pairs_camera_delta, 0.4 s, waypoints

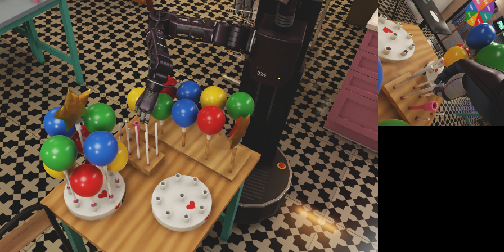R -155 -25 1353, -23 67 70, -31 64 -71, 4, tips 13 32 104, 20 48 105, 5 49 105, -8 34 55, -18 33 50. Base. Camera 1204, 4 -67 -74

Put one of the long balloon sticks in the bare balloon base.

position x=+0 y=-1 z=-1 grip=-4 thumb thumb_x=+0 thumb_y=+3 thumb_z=-1 index index_x=+0 index_y=-3 index_z=-1 middle middle_x=+0 middle_y=-3 middle_z=-1 ring ring_x=+0 ring_y=+0 ring_z=-3 little little_x=+0 little_y=+0 little_z=-2
